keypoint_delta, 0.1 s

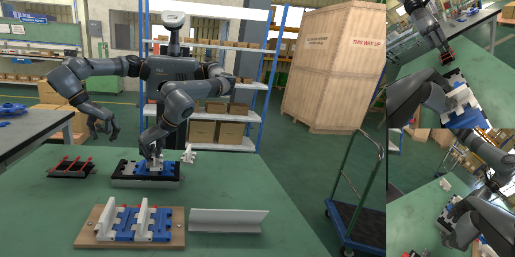R -294 318 688, 0 100 0, 99 0 12, 39, tips 17 19 123, 26 74 125, 6 74 125, -13 40 66. L -111 363 659, 9 98 20, 99 -12 12, 1, tips 17 -36 124, 24 -53 125, 6 -53 124, -14 -43 56. Base. Camera 458, 3 36 93, 100 -8 0

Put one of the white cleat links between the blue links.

R500500500505500501496500500t500500500i500500500m500500500r500501499 L500502500496501498505500500t503480493i499512496m500507497r500500500
